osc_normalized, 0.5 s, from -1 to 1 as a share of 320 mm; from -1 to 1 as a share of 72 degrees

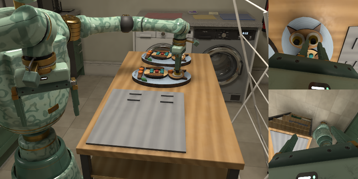R 481 -284 267, 1 0 -100, -65 -76 0, 110. L 493 580 86, 1 0 -100, 8 -100 0, 28. Base. Camera 912 -630 594, -44 77 -45, 87 49 -2

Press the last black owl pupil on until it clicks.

[0.000, 0.000, 0.000, 0.000, 0.000, 0.000, -1.00, 0.000, -0.001, 0.001, -0.006, -0.004, -0.001, 1.00, 0.000, 0.000, 0.000]
